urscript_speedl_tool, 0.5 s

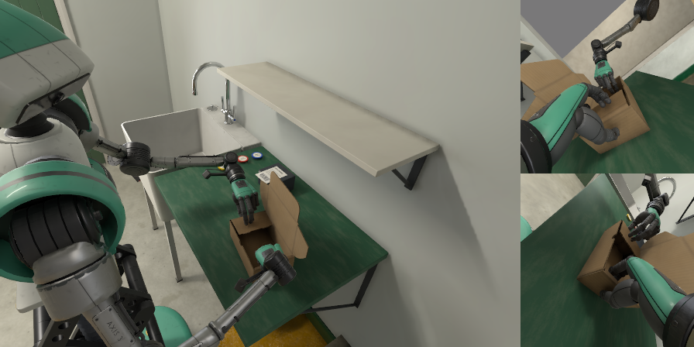R 62 770 545, 23 96 16, -40 -6 92, 3, tips 15 37 124, 25 55 125, 5 56 125, -10 44 56, -22 42 51. L -20 732 729, 20 86 -47, -35 52 78, 52, tips 15 -13 124, 24 -81 125, 6 -81 125, -10 -40 66, -22 -39 60. Base. Camera 807, 3 59 81, 100 -5 0

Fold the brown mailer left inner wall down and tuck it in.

speedl(in_tool([0.000, 0.000, 0.000, 0.00, 0.00, 0.00]), a=5) # right
rq_move(255) # right
set_thumb([0.000, 0.000, 0.000]) # right
set_index([0.000, 0.000, 0.000]) # right
set_middle([0.000, 0.000, 0.000]) # right
set_ring([0.000, 0.000, 0.000]) # right
set_little([0.000, 0.000, 0.000]) # right
speedl(in_tool([0.000, 0.002, 0.017, -0.31, -0.01, 0.01]), a=5) # left
rq_move(116) # left
set_thumb([0.000, 0.000, 0.000]) # left
set_index([0.000, 0.000, 0.000]) # left
set_middle([0.000, 0.000, 0.000]) # left
set_ring([0.000, 0.000, 0.000]) # left
set_little([0.000, 0.000, 0.000]) # left
set_base([0.000, 0.000, 0.000])
